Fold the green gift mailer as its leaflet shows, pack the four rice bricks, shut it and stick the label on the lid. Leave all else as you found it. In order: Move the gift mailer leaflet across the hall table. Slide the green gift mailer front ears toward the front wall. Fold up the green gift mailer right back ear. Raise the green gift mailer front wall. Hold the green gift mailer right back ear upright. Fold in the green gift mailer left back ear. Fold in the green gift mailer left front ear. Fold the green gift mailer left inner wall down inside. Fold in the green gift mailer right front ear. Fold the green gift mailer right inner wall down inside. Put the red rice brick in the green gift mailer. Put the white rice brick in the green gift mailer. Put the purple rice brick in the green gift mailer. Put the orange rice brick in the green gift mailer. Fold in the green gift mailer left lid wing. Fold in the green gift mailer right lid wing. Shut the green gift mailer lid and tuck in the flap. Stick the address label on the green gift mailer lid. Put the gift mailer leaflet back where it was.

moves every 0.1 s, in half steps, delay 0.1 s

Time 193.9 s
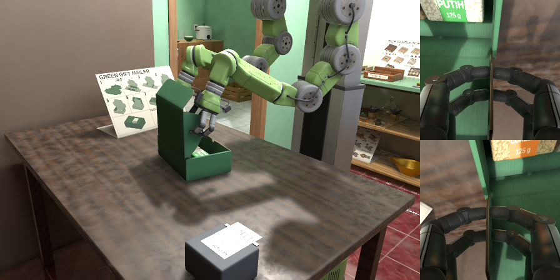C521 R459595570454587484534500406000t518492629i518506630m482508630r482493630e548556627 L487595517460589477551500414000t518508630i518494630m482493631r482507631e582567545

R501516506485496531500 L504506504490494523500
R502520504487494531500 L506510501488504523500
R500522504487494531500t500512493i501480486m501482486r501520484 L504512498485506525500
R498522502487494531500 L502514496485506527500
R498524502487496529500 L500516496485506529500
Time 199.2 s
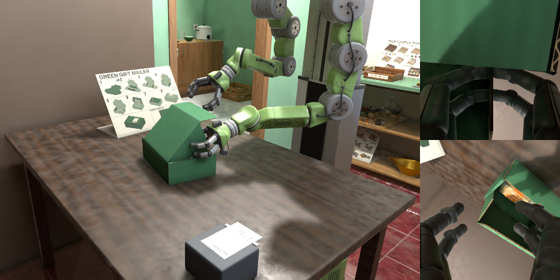C521 R489582587432566468571551452072t518456646i518544647m482545646r482455647e586558663 L484607516417528452551506414000t519508630i518494630m482494631r482508631e611576549

R474422397569452475500
R471434391561444478500
R467452386550434483500
R468484396535434487500
R475508413523442490500
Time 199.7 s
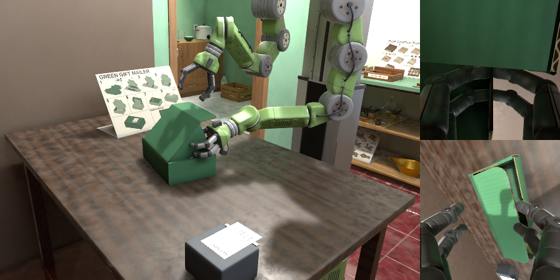C521 R483568560456588483587546519072t518456646i518544647m482545646r482455647e553554626 L484607516417528452551506414000t519508630i518494630m482494631r482508631e612576549

R489532447513462493500
R502548482504482498500
R508542501
hold
Li499519486m499521483r499478482
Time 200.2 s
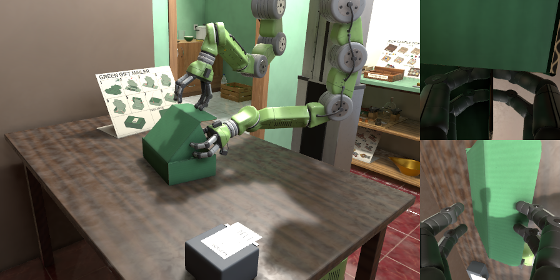C521 R482576551464591482581541543072t518456646i518544647m482544646r482456647e546553618 L484607516417528452551506414000t519508630i518494630m482494631r482508631e612576549

hold
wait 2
R502502500
R500502498
hold
R500500500
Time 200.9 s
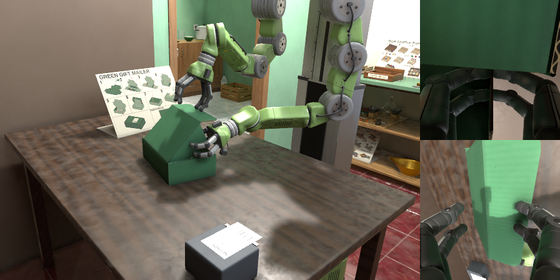C521 R482577551464591481581541542072t518456646i518544647m482544646r482456647e546553618 L484607516417528452551506414000t519508630i518494630m482494631r482508631e612576549

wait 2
Ri500501499 Lt500492495i499513492m499515490r499484489
Lt500498499i500504498m500504498r500496498
Lt500501500i500499500m500499500r500501500
Lt500502500
Ri500500501 Lt500502500i500498500m500498500r500502500
Lt500502500i500497500m500498500r500502500
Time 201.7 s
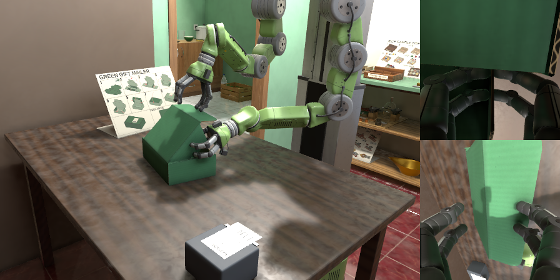C521 R481577551464591481581541542073t518456646i518545646m482544646r482456647e546553618 L484607516417528452551506414001t519510630i518493630m482492631r482509631e612576549

Lt500507500i500492500m500491499r500507499
Ri500499500 Lt500513501i500487501m500487500r500513500
Lt499517500i500486501m500486500r500513500
Lt499511500i500490500r500509500
Ri500499500 Lt500502500
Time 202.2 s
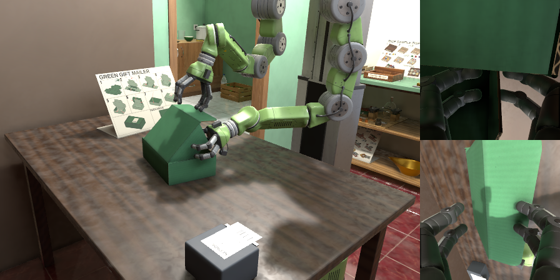C521 R481577551464591481581541542072t518456646i518545647m482544646r482456647e546553618 L483607516417528452551506414030t519526631i518480631m482479631r482522631e611576549

Lt500497500
Lt500496500i500499500
hold
hold
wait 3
L508496503
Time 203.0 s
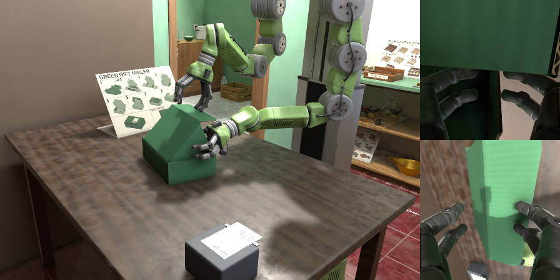C521 R481577551464591481581541542072t518456646i518544647m482544646r482455647e546553618 L483607516417528452551506414031t518524631i518477630m482476631r482524631e611576549

L529486511
L553476517
Rm500500501 L570470521498502496500
L571472513497506490500
L561478496493516473500e557488512
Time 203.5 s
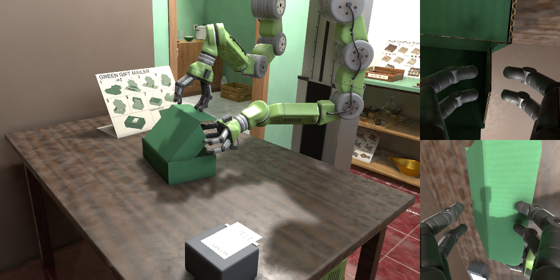C521 R481577551464591481581541542072t518456646i518544647m482544647r482456647e546553618 L496602519417531454550504413031t518524631i518477630m482476631r482524631e625574549

L548486479490524461500
L537486470489530453500
Rm500501500 L533490467487534448500
L529492467486542442500
Rm500500499 L519498470486552438500
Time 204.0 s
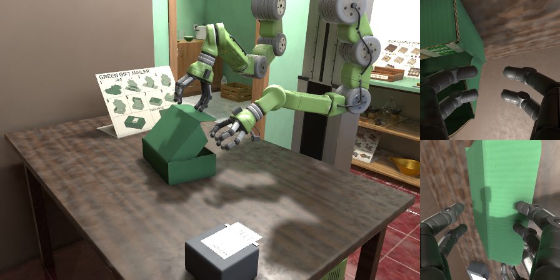C521 R481577551464591481581541542072t518456646i518544647m482544647r482456647e546554618 L506600513424557468526482405031t518524631i518477630m482476631r482524631e628571555

L507504473488564439500
L490514477492574441500
Rm500501500 L476520483496582443500
L461524488497584447500
Ri500501500 L454526493501586452500
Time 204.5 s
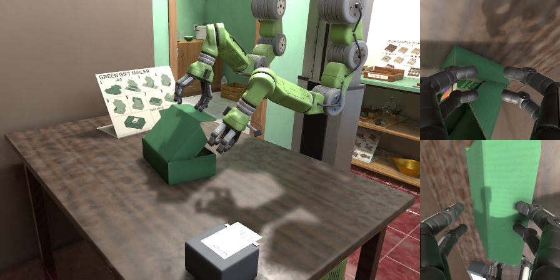C521 R481577551464591481581541542072t518456646i518544647m482544646r482456647e546554618 L504605508455589504449479416031t518524631i518477630m482476631r482524631e596570543

L452526499502580456500
L455524506504570462500
L460526516503548474500
L467530525501524486500
R504512502 L482532522498508496500
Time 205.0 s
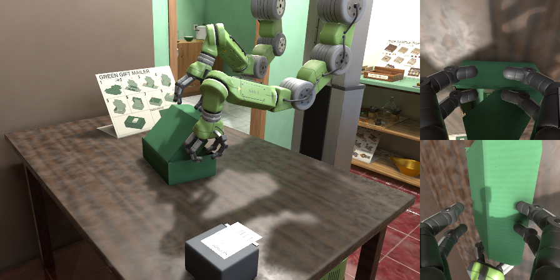C521 R481577551464591481581541542072t518456646i518545646m482544646r482456647e546554618 L495612510488597522412500452031t518524631i518477630m482476631r482524631e572562531

R504530502 L493530513
R502544502 L500522504
R498548500498500502500
R492550497 L502510502500498500500
R485548492500500498500
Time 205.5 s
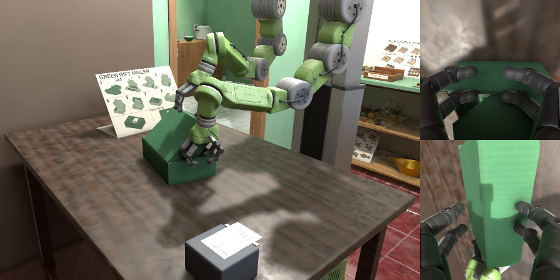C521 R481585551463591481581541542073t518456646i518545646m482544646r482456647e547556620 L493616512489597522411500454031t518524631i518477630m482476630r482524629e569562531

R479546490507500489500i500499500 Lr500500502
R477542488512500477500 Lm500500502
R477542488515500469500
R475538487515500467500m500498501
R481526492512500477500i500497500m500497501 Lm500501502r500501502
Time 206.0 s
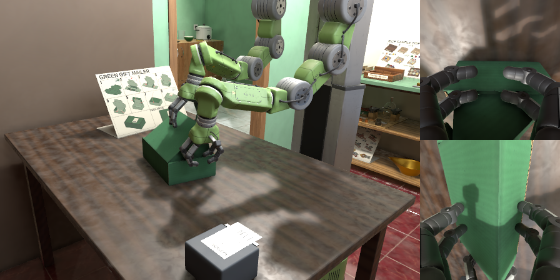C521 R477598548483598491587519545075t518456646i518547646m482547646r482456647e537553610 L492616512488597522411500454031t518524631i518477630m482476630r482523630e569562531

Ri500496501m500496501
R500502500i500495501 Lm500501503r500502503
Rm500495500
Rt500498500i500497500m500497500r500498500 L504510502
R504512502495500508500
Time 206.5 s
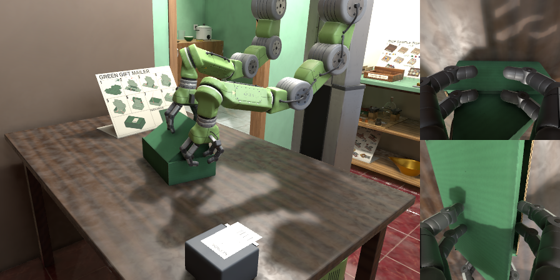C521 R476599548488599494588514546073t518456646i518546647m482546647r482455647e534551608 L493616512488597522411500454031t518524631i518477630m482476630r482523630e569562531

R510526505490500519500t500498500i500498500 Lr500502502
R517534510487500525500
R517534510487500527500
R519530510490500519500 Lr500503502
R525526513r500502500
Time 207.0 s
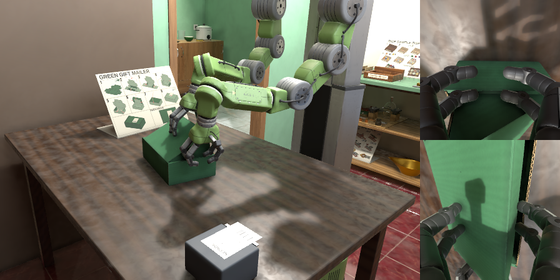C521 R478606549472595486584531544077t518452646i518546647m482546647r482452647e543559616 L493616512488597522411500454031t518524631i518477630m482476630r482523630e569562531

R525520513503500494500
R525518513510500481500t500503501i500498500r500501500
R517516510515500473500t500509500i500495500m500495500r500509500
R509514507515500473500i500494500m500495500r500510500 Lr500503503
R504508502513500475500t500509499i500492499m500493499r500511500
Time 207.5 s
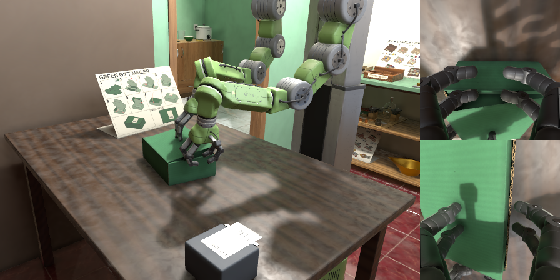C521 R483609552482598491587520545071t518454647i518541647m482541647r482452646e544559617 L493616512488597522411500454031t518524631i518477630m482476630r482523630e569562531

R504510502510500477500t500506500r500512500 Lm500499503r500504503
R502512502510500481500t500502500i500499500m500499500r500508500
R500516502508500485500t500493500i500511500m500510500r500497500
R500514502505500488500r500494500
Rt500494500i500509500m500509500r500492501
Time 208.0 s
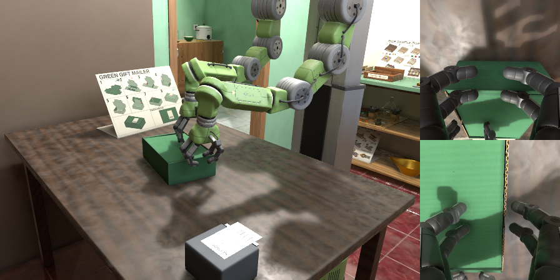C521 R484612552498600498589502546067t518457646i518540646m482540646r482460646e537555611 L493616512488597522411500454031t518524631i518477630m482476631r482523631e569562531

Rr500491501
Rt500498501r500491502 Lr500504502
R500510500t500500501i500499500m500498500r500493502 L502510502t500499500i500501500m500501502r500502502
R498494504t500501501m500498500r500492502 L504494496t500499499m500502500r500499500
R495472510t500500501m500499500r500493501 L507468491500498498500t500495498i500508497m500508497r500492497
